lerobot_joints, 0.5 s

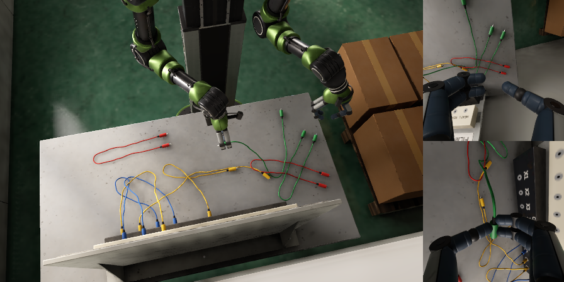R joints -32 -17 123 12 -107 35, 370 -42 1016, 54 14 -83, 84 -9 54, 4, tips 0 -10 127, 12 11 130, -12 11 132. L joints 14 -21 140 -25 -85 -124, 371 318 1102, 24 -10 -97, 34 94 -1, 25, tips 0 22 129, 12 -20 130, -12 -20 130. Torso joints 807. Base. Camera 800 -183 2153, -37 7 -93, 19 98 0
{"right_j1.pos": -32.1, "right_j2.pos": -16.6, "right_j3.pos": 123.0, "right_j4.pos": 12.2, "right_j5.pos": -107.2, "right_j6.pos": 35.1, "right_grip.pos": 3, "right_thumb_x.pos": 0.0, "right_thumb_y.pos": -10.0, "right_thumb_z.pos": 126.9, "right_index_x.pos": 11.5, "right_index_y.pos": 11.3, "right_index_z.pos": 130.5, "right_middle_x.pos": -11.5, "right_middle_y.pos": 11.3, "right_middle_z.pos": 131.5, "left_j1.pos": 13.7, "left_j2.pos": -21.1, "left_j3.pos": 140.1, "left_j4.pos": -24.9, "left_j5.pos": -84.6, "left_j6.pos": -123.7, "left_grip.pos": 20, "left_thumb_x.pos": 0.0, "left_thumb_y.pos": 21.7, "left_thumb_z.pos": 129.2, "left_index_x.pos": 11.5, "left_index_y.pos": -20.5, "left_index_z.pos": 130.3, "left_middle_x.pos": -11.5, "left_middle_y.pos": -20.1, "left_middle_z.pos": 130.5, "t1.pos": 807.0, "forward.pos": 0.0, "left.pos": 0.0, "turn_left.pos": 0.0}

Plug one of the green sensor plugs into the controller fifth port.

{"right_j1.pos": -30.9, "right_j2.pos": -18.4, "right_j3.pos": 123.2, "right_j4.pos": -4.6, "right_j5.pos": -106.0, "right_j6.pos": 10.5, "right_grip.pos": 0, "right_thumb_x.pos": 0.0, "right_thumb_y.pos": -7.3, "right_thumb_z.pos": 127.1, "right_index_x.pos": 11.5, "right_index_y.pos": 9.4, "right_index_z.pos": 129.6, "right_middle_x.pos": -11.5, "right_middle_y.pos": 6.1, "right_middle_z.pos": 129.1, "left_j1.pos": 13.7, "left_j2.pos": -21.1, "left_j3.pos": 140.1, "left_j4.pos": -25.0, "left_j5.pos": -84.5, "left_j6.pos": -123.7, "left_grip.pos": 20, "left_thumb_x.pos": 0.0, "left_thumb_y.pos": 22.4, "left_thumb_z.pos": 129.7, "left_index_x.pos": 11.5, "left_index_y.pos": -21.1, "left_index_z.pos": 130.5, "left_middle_x.pos": -11.5, "left_middle_y.pos": -20.5, "left_middle_z.pos": 130.7, "t1.pos": 807.0, "forward.pos": -0.1, "left.pos": 0.2, "turn_left.pos": 0.0}
